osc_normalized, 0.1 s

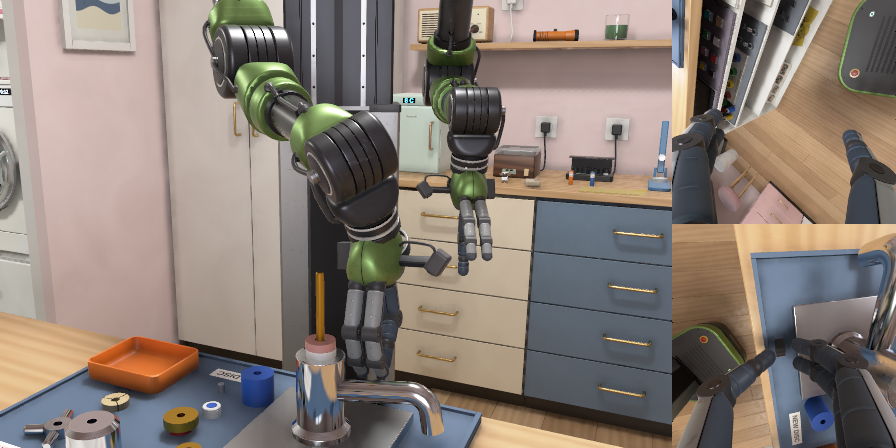R 581 64 59, 19 1 -98, 90 -39 17, 18, tips 0 -18 146, 12 17 146, -12 17 147. L 254 220 84, 44 0 -90, -90 0 -44, 126, tips 0 75 145, 12 -74 147, -12 -74 147. Base. Camera 1268 41 375, -97 -3 -22, -3 100 0

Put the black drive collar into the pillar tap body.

[0.001, 0.000, -0.031, 0.000, 0.000, 0.000, 0.73, 0.000, 0.000, 0.000, 0.000, 0.000, 0.000, 0.000, 0.000, 0.000, 0.000, 0.000, 0.000, 0.000, 0.000, 0.000, -1.00, 0.000, 0.000, 0.000, 0.000, 0.000, 0.000, 0.000, 0.000, 0.000, 0.000, 0.000, 0.000]
